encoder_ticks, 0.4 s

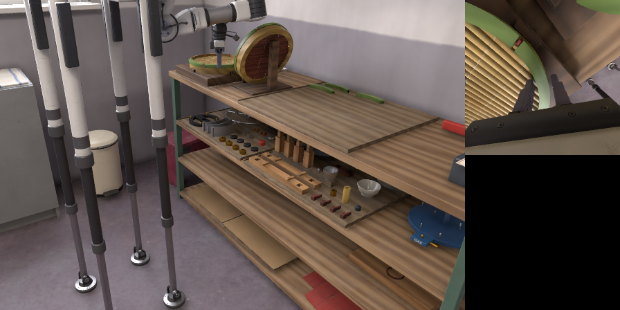R joints 23 99 -100 107 -84 78 116, 665 236 909, 0 0 -100, -56 -83 0, 32. Torso joints 672. Base. Camera -475 -1333 1365, 55 71 -44, 79 -61 2
2313,3177,911,3261,1096,2933,3364,32,672,0,0,2048

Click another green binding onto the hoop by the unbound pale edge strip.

2317,3197,935,3262,1120,2950,3360,32,672,0,0,2048
